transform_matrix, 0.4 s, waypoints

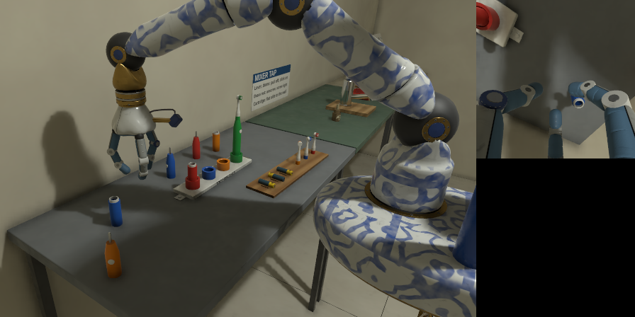R 586 240 921, -1 -1 -100, 0 100 -1, 38, tips 0 -27 147, 24 13 147, -23 13 147. Base. Camera 40 739 1274, 46 -79 -41, -86 -51 4
matrix: -1.000 0.001 -0.011 0.586 0.002 1.000 -0.007 0.240 0.011 -0.007 -1.000 0.921; gripper: 0.038; thumb: 0.000 -0.027 0.147; index: 0.024 0.013 0.147; middle: -0.023 0.013 0.147
base: 0.000 0.000 0.000

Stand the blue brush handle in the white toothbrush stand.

matrix: -1.000 0.002 0.002 0.597 0.002 1.000 0.004 0.303 -0.002 0.004 -1.000 0.901; index: 0.023 0.013 0.147
